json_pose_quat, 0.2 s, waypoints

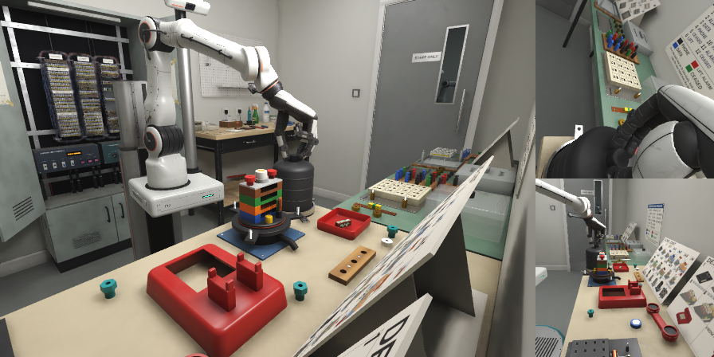R 519 248 186, 8 -5 -100, 44 90 -1, 20, tips 21 37 177, 35 79 178, 9 79 177, -14 58 89, -30 56 80. Base. Camera 1123 -361 361, -74 61 -29, 63 77 1
{"arm": {"position": [0.519, 0.248, 0.186], "rotation": [0.043, 0.224, 0.974, -0.015], "gripper": 0.020, "thumb": [0.021, 0.037, 0.177], "index": [0.035, 0.079, 0.178], "middle": [0.009, 0.079, 0.177], "ring": [-0.014, 0.058, 0.089], "little": [-0.030, 0.056, 0.080]}, "base": [0.000, 0.000, 0.000]}

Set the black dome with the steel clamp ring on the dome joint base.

{"arm": {"position": [0.519, 0.248, 0.188], "rotation": [0.043, 0.222, 0.974, -0.022], "gripper": 0.007, "thumb": [0.025, 0.078, 0.163], "index": [0.030, 0.061, 0.171], "middle": [0.008, 0.062, 0.169], "ring": [-0.014, 0.058, 0.086], "little": [-0.029, 0.057, 0.077]}}
